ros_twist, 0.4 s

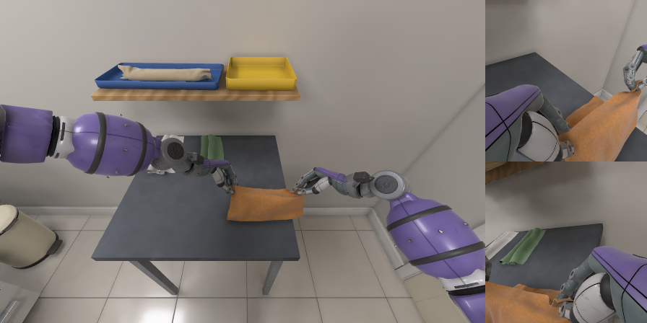R 507 -173 94, -12 73 -67, 99 8 -9, 0, tips 14 47 122, 22 56 125, 4 54 124, -13 51 122. L 511 31 95, -37 -46 -80, -88 44 15, 0, tips 14 -45 122, 20 -56 125, 4 -54 124, -12 -50 122. Base. Head 0 45. Camera 166 0 561, 71 0 -70, 0 -100 0

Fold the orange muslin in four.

right_twist: {linear: {x: 0.054, y: -0.008, z: -0.055}, angular: {x: -0.07, y: 0.34, z: -0.03}}
right_gripper: {position: 0.000}
right_thumb: {thumb_x: 0.000, thumb_y: 0.000, thumb_z: 0.000}
right_index: {index_x: 0.000, index_y: 0.000, index_z: 0.000}
right_middle: {middle_x: 0.000, middle_y: 0.000, middle_z: 0.000}
right_ring: {ring_x: 0.000, ring_y: 0.000, ring_z: 0.000}
left_twist: {linear: {x: 0.056, y: -0.010, z: -0.055}, angular: {x: 0.23, y: 0.20, z: 0.34}}
left_gripper: {position: 0.000}
left_thumb: {thumb_x: 0.000, thumb_y: 0.000, thumb_z: 0.000}
left_index: {index_x: 0.000, index_y: 0.000, index_z: 0.000}
left_middle: {middle_x: 0.000, middle_y: 0.000, middle_z: 0.000}
left_ring: {ring_x: 0.000, ring_y: 0.000, ring_z: 0.000}
cmd_vel: {linear: {x: 0.000, y: 0.000}, angular: {z: 0.000}}
head: {pan: 0.00, tilt: 0.00}
